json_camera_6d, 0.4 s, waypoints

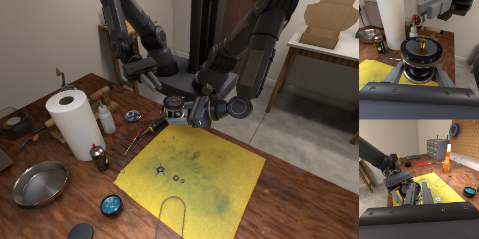R -78 -107 649, 60 68 -43, -79 41 -45, 13. L -17 -20 699, -90 7 42, 27 -66 70, 69. Base. Camera 594, 0 -73 -69
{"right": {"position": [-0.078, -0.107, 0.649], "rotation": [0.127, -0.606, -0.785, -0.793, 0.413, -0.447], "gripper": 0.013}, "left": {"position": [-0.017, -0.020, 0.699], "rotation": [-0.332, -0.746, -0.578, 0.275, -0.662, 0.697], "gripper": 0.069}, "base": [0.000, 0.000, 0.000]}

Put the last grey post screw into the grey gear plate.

{"right": {"position": [-0.076, -0.080, 0.662], "rotation": [0.477, -0.389, -0.788, -0.648, 0.451, -0.614], "gripper": 0.013}, "left": {"position": [0.047, 0.000, 0.679], "rotation": [-0.330, -0.745, -0.579, 0.273, -0.663, 0.697], "gripper": 0.059}, "base": [0.000, 0.000, 0.000]}
